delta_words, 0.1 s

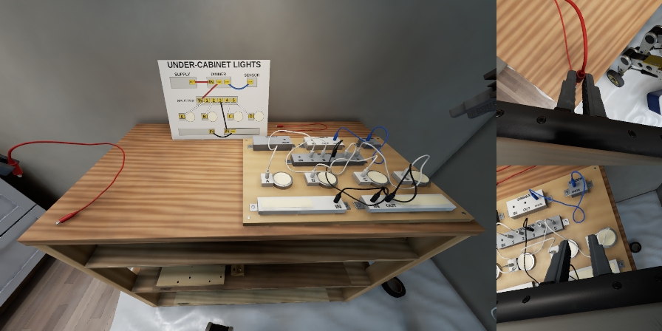R 468 145 342, 3 82 57, 100 0 -7, 26. L -481 215 246, 41 88 24, 49 0 -87, 11. Base. Head 8 41. Camera 400, 0 66 75, 100 0 0

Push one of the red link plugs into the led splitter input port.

R right 0 L right 56 up 29 away 6 tipaway 4 cw 9 tipright 8 close 11 B500500500
